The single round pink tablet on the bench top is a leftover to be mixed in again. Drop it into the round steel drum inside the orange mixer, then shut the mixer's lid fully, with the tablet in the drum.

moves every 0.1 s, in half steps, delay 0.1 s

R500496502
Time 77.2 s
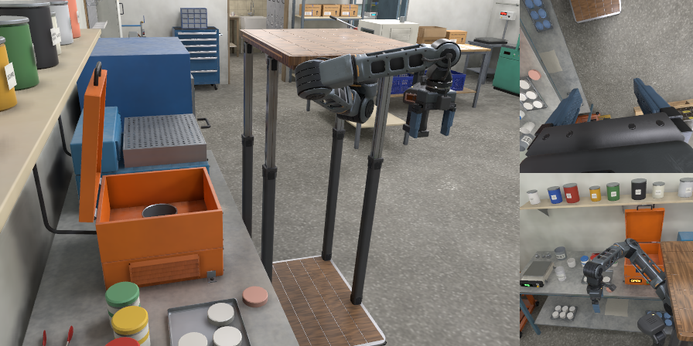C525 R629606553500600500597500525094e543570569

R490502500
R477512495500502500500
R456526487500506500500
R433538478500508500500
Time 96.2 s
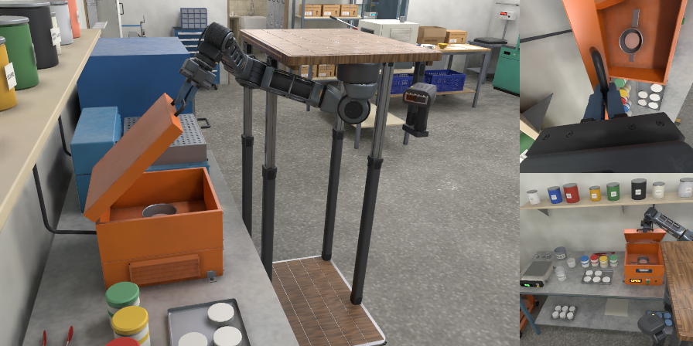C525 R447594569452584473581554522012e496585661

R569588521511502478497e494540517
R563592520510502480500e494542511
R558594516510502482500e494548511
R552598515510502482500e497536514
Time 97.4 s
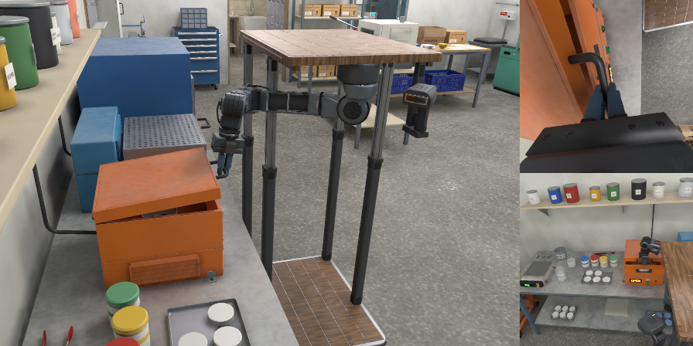C525 R476652578484599494595517526012e494612668

R498536500501502494500
R496526499
R496522499500502498500e500508498
hold
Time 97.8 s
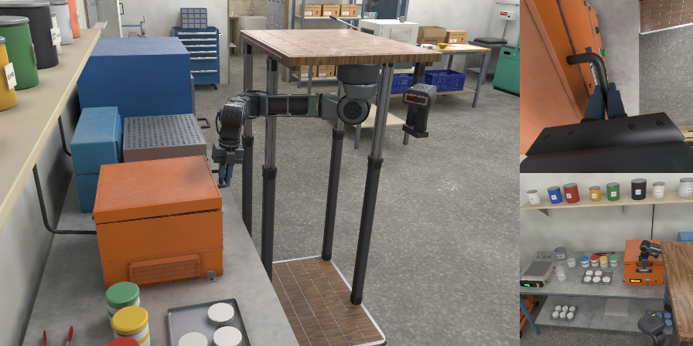C525 R477661578488599497596513526012e494617668

R495502497
hold
hold
R495502497
R495506497
hold
hold
R495506497498500500516
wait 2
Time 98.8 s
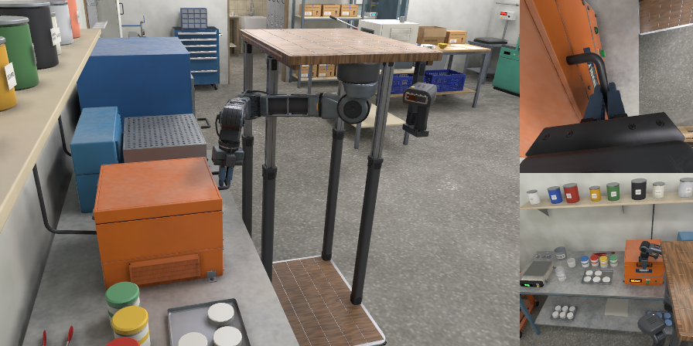C525 R477662578489599497596512526012e494618668

hold
R494506499
hold
hold
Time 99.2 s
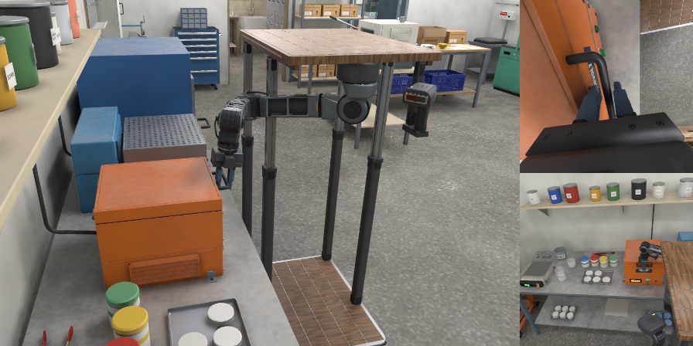C525 R476664578489599497596512526028e494618667

hold
R502488502
R503472503
R505450503500500502506
R507426504e497448495
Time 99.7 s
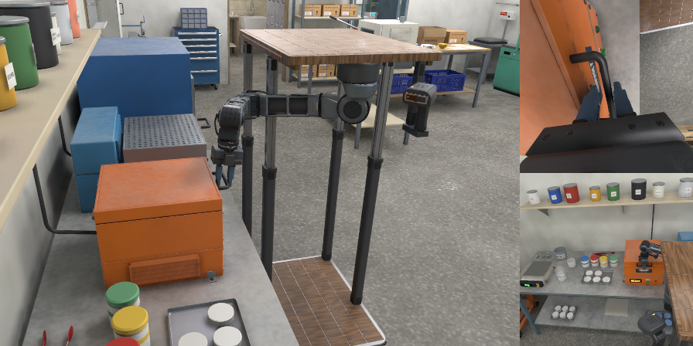C525 R476660578488599496596512526028e494617667

R509410504500500500540
R509404504500500500540e503410503
R509416504500500500540e507404504
R507436506500502500540e507432504
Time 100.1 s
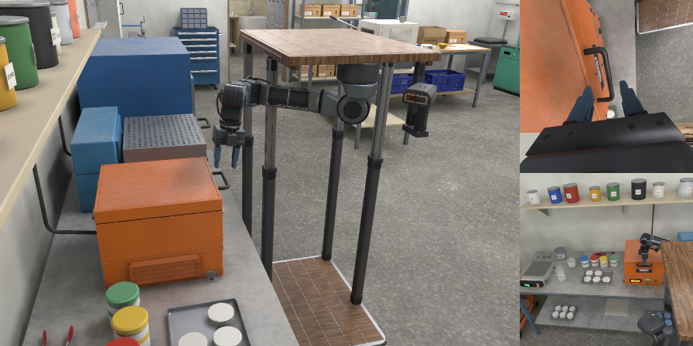C525 R478643578487599497596513526052e494604667

R503462503500500498537e504472501
R502482502500500500500
hold
hold
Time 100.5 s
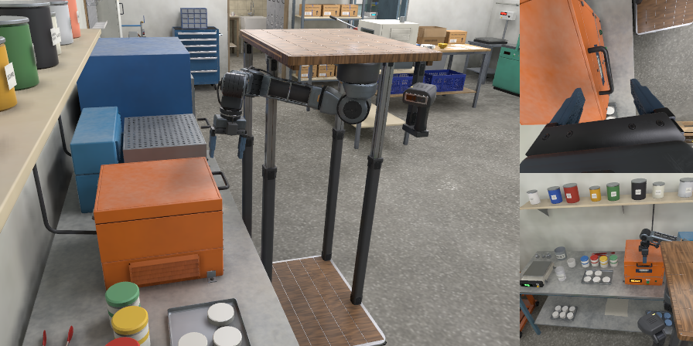C525 R479636578488599497596513526088e495595667

hold
hold
hold
hold
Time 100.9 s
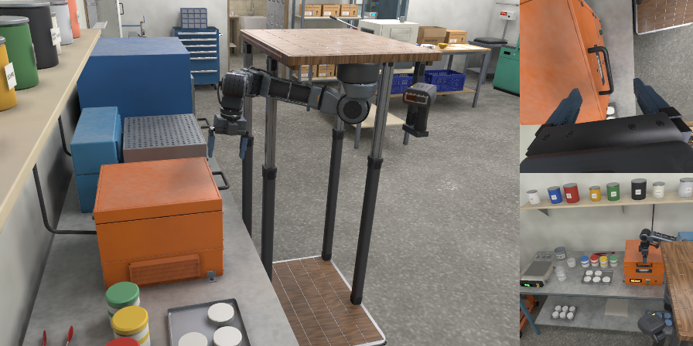C525 R479636578488599497596513526093e495595667

hold
hold
hold
hold
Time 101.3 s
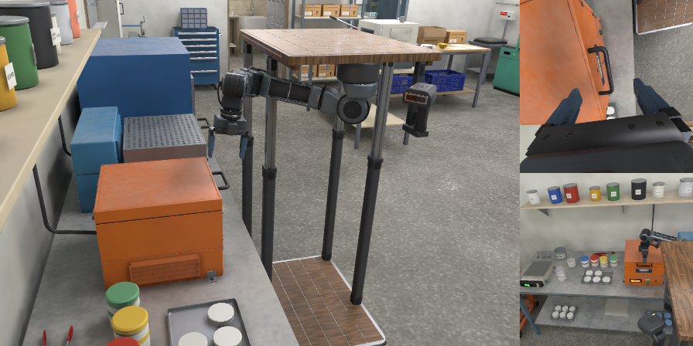C525 R479636578488599497596513526093e495595667

done
